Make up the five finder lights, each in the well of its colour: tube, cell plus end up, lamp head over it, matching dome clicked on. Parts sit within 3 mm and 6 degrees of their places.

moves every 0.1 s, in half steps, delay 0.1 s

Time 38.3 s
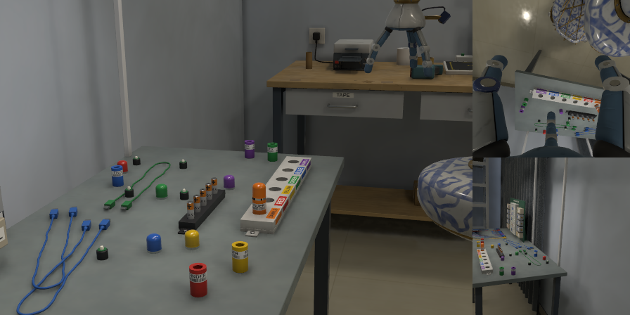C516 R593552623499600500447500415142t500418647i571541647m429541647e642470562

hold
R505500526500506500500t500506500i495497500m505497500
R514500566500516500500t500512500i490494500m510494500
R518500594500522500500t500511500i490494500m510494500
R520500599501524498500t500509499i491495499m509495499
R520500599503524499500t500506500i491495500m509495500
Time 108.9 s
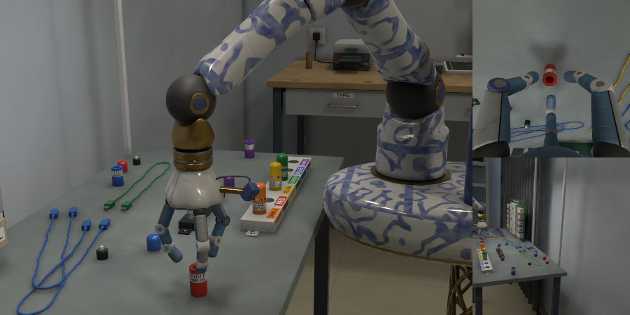C516 R478604477500600500429500429047t500469646i528516646m472516647e539500510

R502532505t500508500i493496500m507496500
R502532505t500511500i490494500m511494500
R501522503t500503500i498499500m502499500
R502510501t500504499i494497498m507496498
Rt500502500i498499500m502499500
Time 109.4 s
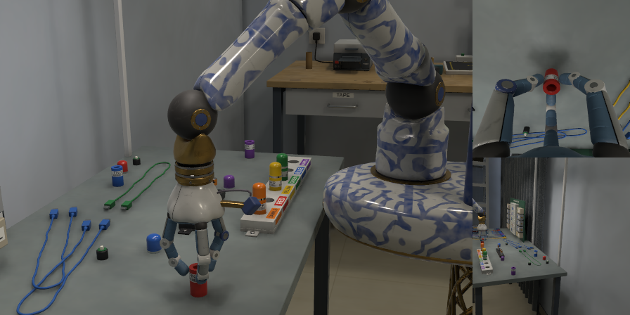C516 R478610478500600500429500429031t500477646i521512646m480512647e538502509

R500500500t500504500i497498500m504498500
Ri497499501
Rt500503499i495497498m506497498
R500496500t500508496i489494494m511493494
R499474502t500512494i485491491m516491491
R501448503m515492492
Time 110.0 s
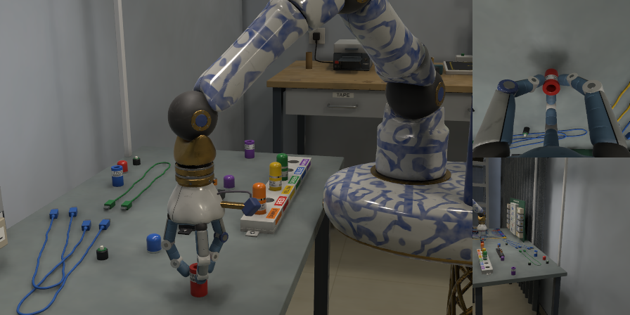C516 R478610478500600500429500429023t500480646i517510646m484509646e538502509

R504422510i487492493
R509410521
R515412543
R520424562m514492492
R528450580
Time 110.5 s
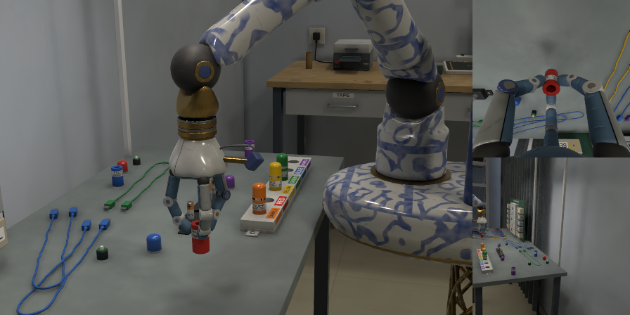C516 R480591483499600500429499429021t500481645i517509645m484509646e544491516

R531474593e536456549
R535490601
R536496601
R536500603
R535500601
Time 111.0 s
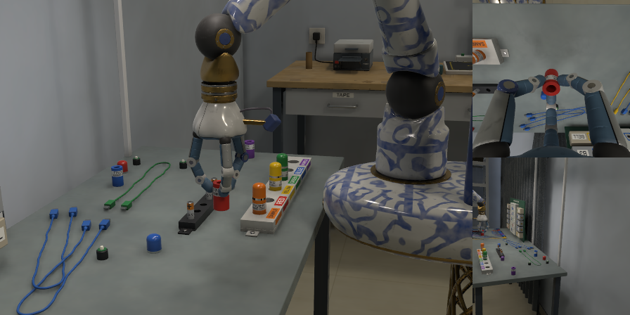C516 R488584507499600499429499429021t500481645i517509645m484509645e554479531

R534498602
R535498601
R536500601
R536500601
R536498601
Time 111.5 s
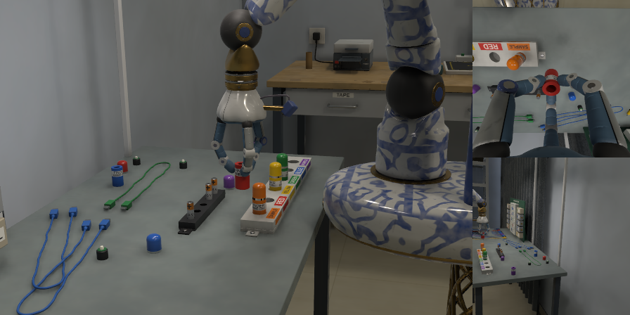C516 R497584534499600499429499429021t500481645i517509645m484509645e562473546

R535500601503502499500
R535506601
R532518597
R528542585
R523562566
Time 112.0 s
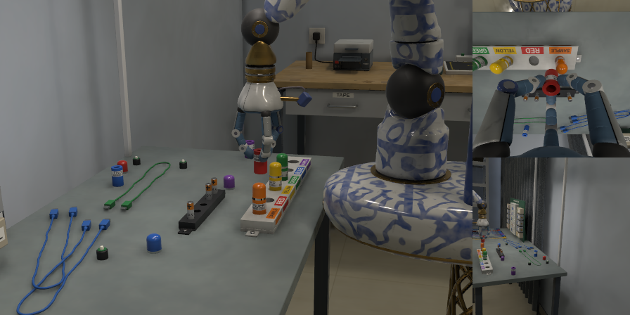C516 R507586560499600499429499430021t500481645i517509645m484509645e569471555

R513564538e443514475
R506554517503500499500e446516474
R502532505
hold
R500500500
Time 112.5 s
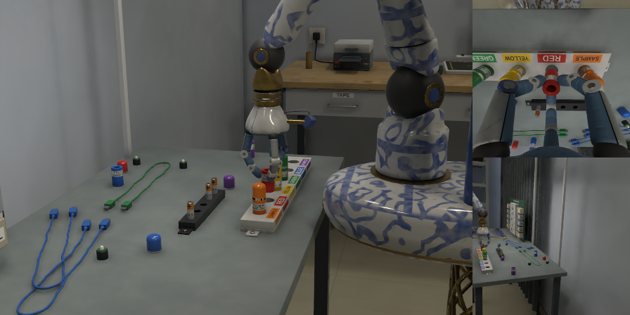C516 R510599569500600500429500430021t500481645i517509645m484509645e557474551

Rm513491493
hold
hold
R500514500
R498528499
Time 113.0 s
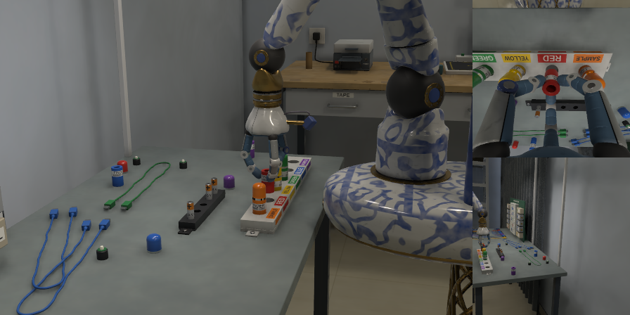C516 R510600569500600500429500430021t500481645i517509645m484509646e557474551

R498530499
R500524500
R502524501
R500528500
R500520500
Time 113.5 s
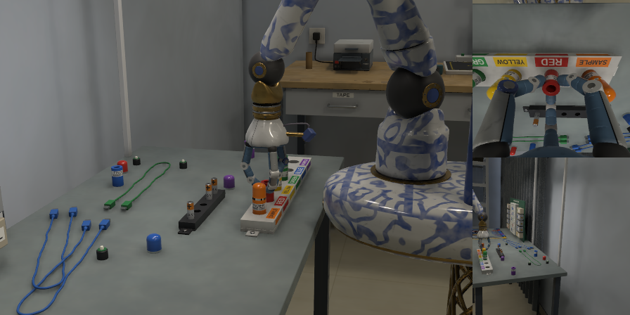C516 R509607569500600500429500430021t500481645i517509645m484509646e550477550

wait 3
Rt500505498i494496497m507496497
R500500500t500501500i499500500m501500500
Rt500499500i501500500m499500500
Rt500498500i501501500m499501500
Rt500498500i502501500m498501500
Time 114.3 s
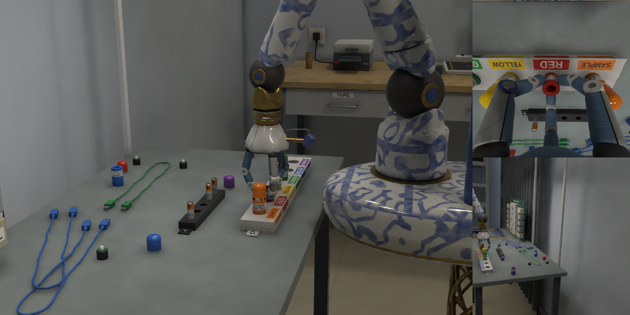C516 R509609569500600500429500430025t500479646i518510646m482509646e548478550

Rt500498500i502501500m498501500
Rt500495500i505503500m494504500
R499496502t500495500
R499480502t500496501i504502501
R498462499t500498501
R491444494i502501501
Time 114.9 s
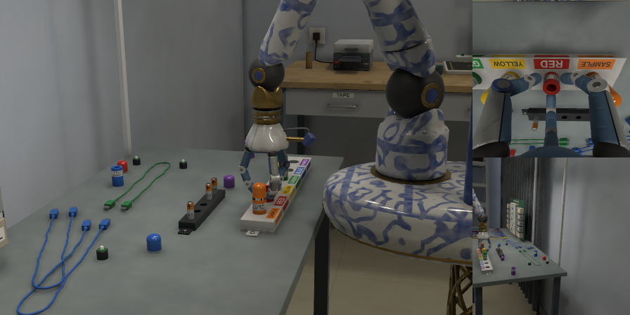C516 R509607569500600500429500430037t500473646i523513646m477513646e549477550

R479434489t500499500
R451440478
R427454466m499501501
R413474458
R409488454e443526460
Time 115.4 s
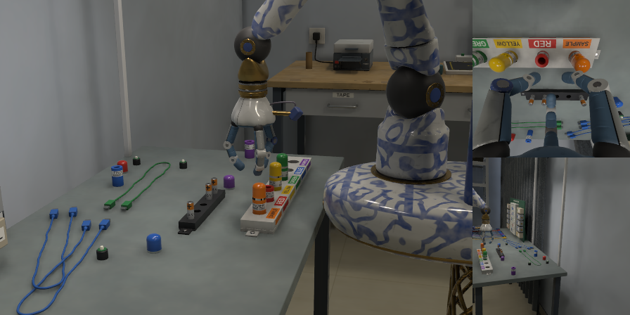C516 R500593565500600501429500430040t500472647i525514647m476514646e557474550

R408500456e436534456
R410510457
R414524461
R422538464
R447546476
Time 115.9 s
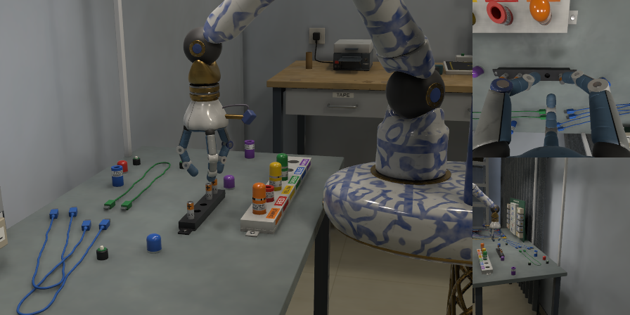C516 R477593553501600501429501430041t500472647i525514647m475515647e540484539

R475544488
R494528498
hold
hold
R500500500
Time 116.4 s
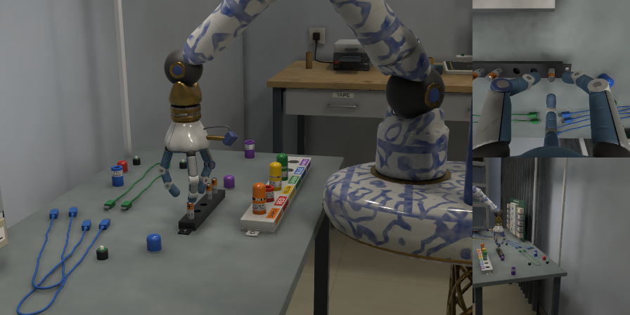C516 R469602550500600500429500430041t500472647i525514647m475515647e532490537

hold
hold
hold
R500514500t500506500i495497500m506497500
R498528499t500511500i490495500m511494500
R498528499t500512500i489494500m511493500
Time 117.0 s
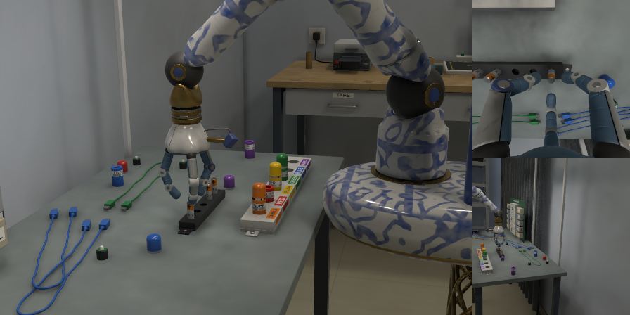C516 R469604549500600500429500430036t500475647i523513647m477513647e531490537

R500518500t500509500m508495499
R502508501t500504498i494497497m506496497
Rt500502500i498499500m503499500
R500500500t500502499i498499499m502499499
R500500500t500506498i493496497m507496497
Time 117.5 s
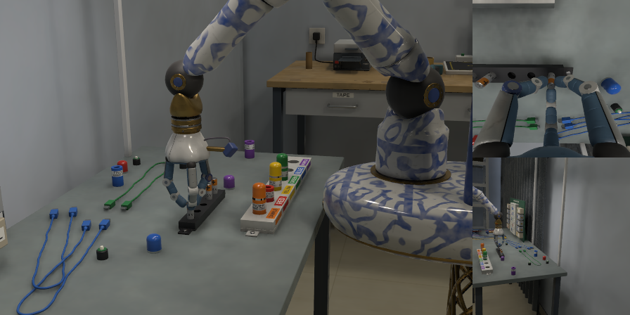C516 R469607549500600500429500430013t500485646i513508646m488507646e529492537

Rt500511495i487492492m513492492
Rt500512494i485491491m515492491
Ri486492492
Rt500510495
hold
R500496500m513492492
R500480500
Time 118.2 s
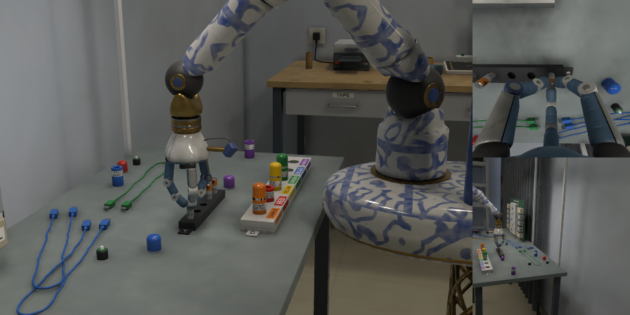C516 R469607549500600500429500430008t500488645i511506645m490506645e529492537

R502462501
R507442503e532474502
R518428509e545466507
R538428518e558458517
R561440529e567454527
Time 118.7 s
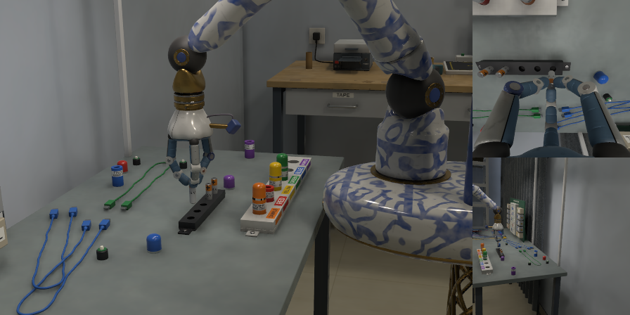C516 R472594551499600500429500430008t500488645i511506645m489506645e536487538

R576458535e569456532
R586476539e570460535
R588490543
R588498543
R588504543
